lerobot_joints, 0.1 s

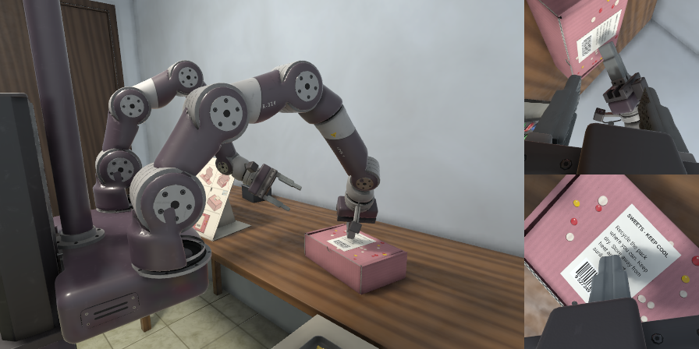R joints 7 35 27 79 53 33 -97, 574 -154 104, 32 40 -86, 73 -68 -5, 0. L joints -6 16 36 110 123 52 -49, 486 -6 191, 53 -72 -45, 57 -10 82, 60. Torso joints 691. Base. Camera -90 -676 446, 56 80 -20, 81 -58 -3
{"right_j1.pos": 7.1, "right_j2.pos": 35.2, "right_j3.pos": 27.3, "right_j4.pos": 78.6, "right_j5.pos": 53.0, "right_j6.pos": 33.4, "right_j7.pos": -97.2, "right_grip.pos": 0, "left_j1.pos": -6.3, "left_j2.pos": 15.9, "left_j3.pos": 35.8, "left_j4.pos": 109.6, "left_j5.pos": 123.1, "left_j6.pos": 51.6, "left_j7.pos": -49.0, "left_grip.pos": 64, "t1.pos": 690.8, "forward.pos": 0.0, "left.pos": 0.0, "turn_left.pos": 0.0}

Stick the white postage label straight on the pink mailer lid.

{"right_j1.pos": 6.9, "right_j2.pos": 30.9, "right_j3.pos": 32.5, "right_j4.pos": 82.5, "right_j5.pos": 58.6, "right_j6.pos": 31.0, "right_j7.pos": -103.8, "right_grip.pos": 0, "left_j1.pos": -6.3, "left_j2.pos": 16.2, "left_j3.pos": 35.7, "left_j4.pos": 109.4, "left_j5.pos": 123.0, "left_j6.pos": 51.6, "left_j7.pos": -48.9, "left_grip.pos": 64, "t1.pos": 690.8, "forward.pos": 0.0, "left.pos": 0.1, "turn_left.pos": 0.0}
